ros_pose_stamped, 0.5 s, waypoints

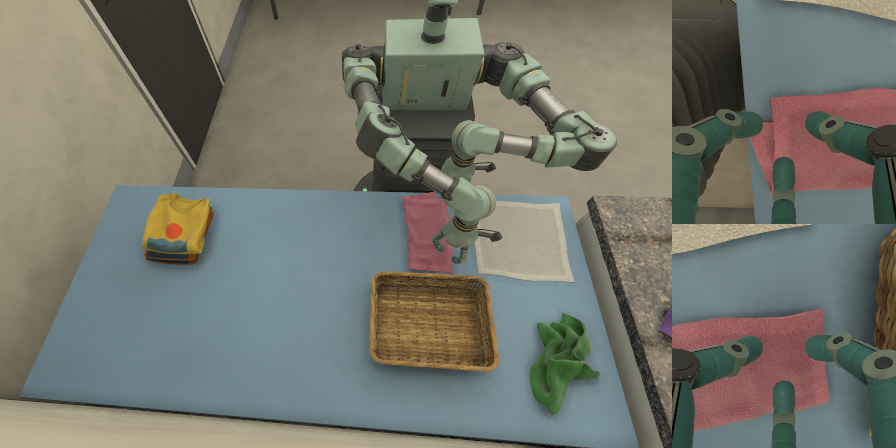R 556 76 870, 4 -2 -100, 75 -65 4, 37, tips 0 -27 146, 23 13 147, -23 13 147. L 352 86 880, 0 -2 -100, 85 52 -1, 37, tips 0 27 147, 23 -14 147, -23 -14 147. Base. Camera 1026 -159 1835, -49 -10 -87, -8 99 -7
right_pose: {position: {x: 0.5557, y: 0.0755, z: 0.8699}, orientation: {x: 0.909, y: 0.415, z: 0.012, w: 0.018}}
right_gripper: {position: 0.0373}
right_thumb: {thumb_x: 0.0000, thumb_y: -0.0266, thumb_z: 0.1462}
right_index: {index_x: 0.0233, index_y: 0.0135, index_z: 0.1470}
right_middle: {middle_x: -0.0229, middle_y: 0.0132, middle_z: 0.1466}
left_pose: {position: {x: 0.3518, y: 0.0856, z: 0.8797}, orientation: {x: 0.488, y: 0.873, z: -0.010, w: 0.007}}
left_gripper: {position: 0.0375}
left_thumb: {thumb_x: 0.0000, thumb_y: 0.0268, thumb_z: 0.1469}
left_index: {index_x: 0.0228, index_y: -0.0136, index_z: 0.1470}
left_middle: {middle_x: -0.0231, middle_y: -0.0135, middle_z: 0.1465}
base: {forward: 0.0000, left: 0.0000, turn_left: 0.000}

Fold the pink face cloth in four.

right_pose: {position: {x: 0.5570, y: 0.0840, z: 0.8682}, orientation: {x: 0.869, y: 0.495, z: 0.012, w: 0.028}}
right_gripper: {position: 0.0371}
right_thumb: {thumb_x: 0.0000, thumb_y: -0.0267, thumb_z: 0.1462}
right_index: {index_x: 0.0234, index_y: 0.0135, index_z: 0.1469}
right_middle: {middle_x: -0.0224, middle_y: 0.0128, middle_z: 0.1465}
left_pose: {position: {x: 0.3522, y: 0.0865, z: 0.8703}, orientation: {x: 0.500, y: 0.866, z: -0.017, w: 0.011}}
left_index: {index_x: 0.0228, index_y: -0.0138, index_z: 0.1470}
left_middle: {middle_x: -0.0232, middle_y: -0.0137, middle_z: 0.1465}
base: {forward: -0.0002, left: 0.0000, turn_left: 0.000}
